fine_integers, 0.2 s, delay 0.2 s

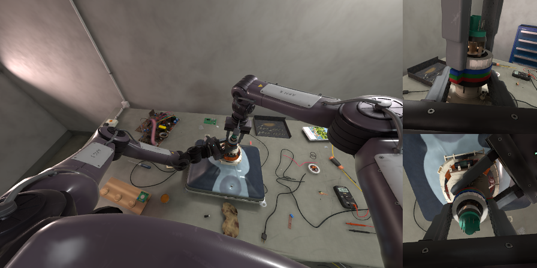R 569 -28 385, 0 0 -100, -2 100 0, 51. L 569 -27 345, 59 -81 -3, -81 -59 1, 49. Base. Head 15 50. Camera 132 21 915, 62 17 -77, 26 -97 0
56947,-2791,38482,260,-31385,7,5071,56936,-2698,34544,16883,-8554,16263,4851,0,0,0,2621,8732

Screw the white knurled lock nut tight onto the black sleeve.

56934,-2766,38522,148,-31384,16,5769,56906,-2605,34567,16940,-8484,16315,6940,1,-2,-4,2625,8732
